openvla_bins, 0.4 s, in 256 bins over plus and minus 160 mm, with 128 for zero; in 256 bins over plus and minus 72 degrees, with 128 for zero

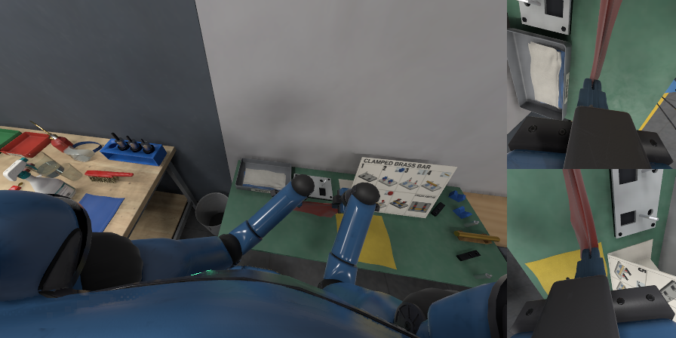R 366 162 751, 4 37 93, 15 -92 36, 2. L 172 138 768, 4 37 93, -15 92 -36, 2. Base. Head 9 54. Camera 1731, 0 -58 -81

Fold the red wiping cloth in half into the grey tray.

125 127 128 128 128 128 0 125 127 128 129 128 128 0 128 128 128 128 128
